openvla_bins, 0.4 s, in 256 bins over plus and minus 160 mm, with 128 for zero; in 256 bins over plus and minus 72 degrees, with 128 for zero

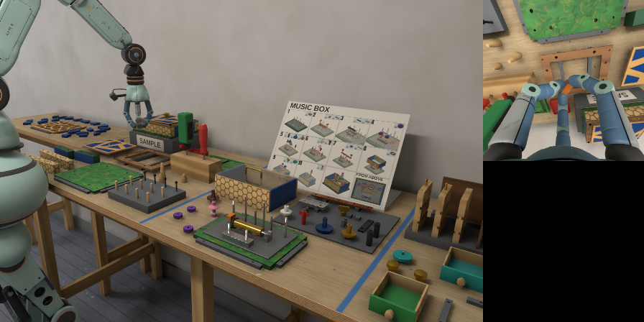R -377 -133 1380, -1 94 34, -26 -33 91, 12, tips 0 -5 145, 16 8 146, -17 8 146. Base. Camera 466, 1 -95 -30

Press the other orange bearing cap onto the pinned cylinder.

150 152 66 125 126 127 0 128 128 128 128 128 128 128 128 128 128 128 128
